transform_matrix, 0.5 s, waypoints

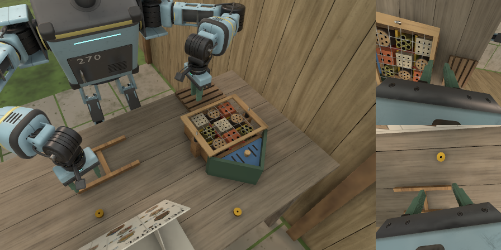R 590 -187 921, -1 0 -100, 29 -96 0, 67. L 448 272 996, 1 1 -100, -100 -8 -1, 26. Base. Camera 1045 -68 1651, -56 29 -77, 43 90 2
right matrix: 0.957 0.289 -0.011 0.590 0.289 -0.957 0.000 -0.187 -0.011 -0.003 -1.000 0.921; gripper: 0.067
left matrix: 0.079 -0.997 0.014 0.448 -0.997 -0.079 0.008 0.272 -0.007 -0.015 -1.000 0.996; gripper: 0.026
base: 0.000 0.000 0.000

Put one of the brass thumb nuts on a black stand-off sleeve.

right matrix: 0.859 0.512 -0.001 0.653 0.512 -0.859 0.002 -0.190 0.000 -0.002 -1.000 0.854; gripper: 0.052
left matrix: 0.079 -0.997 0.010 0.443 -0.997 -0.079 0.007 0.267 -0.006 -0.011 -1.000 1.001
